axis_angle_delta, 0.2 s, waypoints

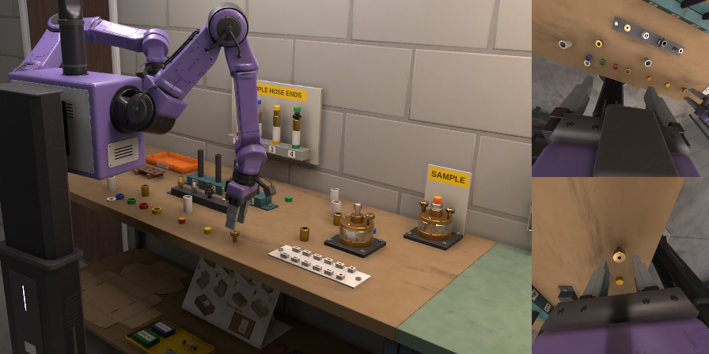R 236 -389 64, -2 21 -98, -99 -11 0, 42. L 359 -4 307, 0 0 -100, 0 -100 0, 94. Base. Camera -957 -1215 646, 81 50 -30, 53 -85 2

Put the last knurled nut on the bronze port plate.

right position: 0.1 0.0 -1.9; rotation: 0.00 0.09 -1.00 0.1
left position: 0.0 0.0 0.0
base: 0.0 0.0 0.0
